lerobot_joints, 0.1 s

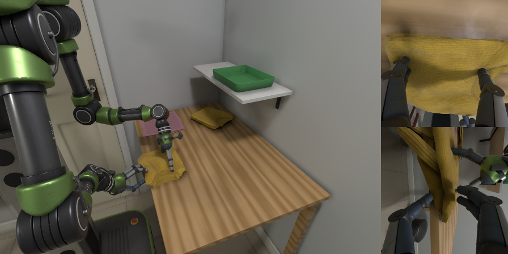R joints -91 -38 105 -38 -61 88, 264 -51 799, 91 33 -26, 25 8 97, 46, tips 0 -32 145, 12 32 146, -12 31 146. L joints -22 -6 101 37 -80 111, 400 20 803, 0 0 -100, 0 -100 0, 126, tips 0 76 146, 12 -74 147, -12 -74 146. Torso joints 669. Base. Camera 269 -746 1457, 27 81 -52, 94 -33 -3
{"right_j1.pos": -90.9, "right_j2.pos": -37.6, "right_j3.pos": 105.3, "right_j4.pos": -38.1, "right_j5.pos": -61.0, "right_j6.pos": 88.2, "right_grip.pos": 37, "right_thumb_x.pos": 0.0, "right_thumb_y.pos": -31.8, "right_thumb_z.pos": 145.2, "right_index_x.pos": 11.5, "right_index_y.pos": 31.6, "right_index_z.pos": 146.2, "right_middle_x.pos": -11.5, "right_middle_y.pos": 31.3, "right_middle_z.pos": 146.2, "left_j1.pos": -22.2, "left_j2.pos": -5.6, "left_j3.pos": 100.8, "left_j4.pos": 37.1, "left_j5.pos": -80.2, "left_j6.pos": 110.5, "left_grip.pos": 100, "left_thumb_x.pos": 0.0, "left_thumb_y.pos": 75.7, "left_thumb_z.pos": 145.5, "left_index_x.pos": 11.5, "left_index_y.pos": -73.9, "left_index_z.pos": 147.4, "left_middle_x.pos": -11.5, "left_middle_y.pos": -74.4, "left_middle_z.pos": 146.4, "t1.pos": 668.8, "forward.pos": 0.0, "left.pos": 0.0, "turn_left.pos": 0.0}

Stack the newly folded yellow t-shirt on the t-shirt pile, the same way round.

{"right_j1.pos": -86.3, "right_j2.pos": -37.4, "right_j3.pos": 105.4, "right_j4.pos": -37.8, "right_j5.pos": -58.6, "right_j6.pos": 84.1, "right_grip.pos": 37, "right_thumb_x.pos": 0.0, "right_thumb_y.pos": -32.2, "right_thumb_z.pos": 146.0, "right_index_x.pos": 11.5, "right_index_y.pos": 31.5, "right_index_z.pos": 146.3, "right_middle_x.pos": -11.5, "right_middle_y.pos": 31.6, "right_middle_z.pos": 146.2, "left_j1.pos": -22.1, "left_j2.pos": -5.6, "left_j3.pos": 100.6, "left_j4.pos": 37.2, "left_j5.pos": -80.1, "left_j6.pos": 110.3, "left_grip.pos": 100, "left_thumb_x.pos": 0.0, "left_thumb_y.pos": 74.8, "left_thumb_z.pos": 145.8, "left_index_x.pos": 11.5, "left_index_y.pos": -73.3, "left_index_z.pos": 146.6, "left_middle_x.pos": -11.5, "left_middle_y.pos": -74.1, "left_middle_z.pos": 147.1, "t1.pos": 668.7, "forward.pos": 0.0, "left.pos": 0.0, "turn_left.pos": 0.0}
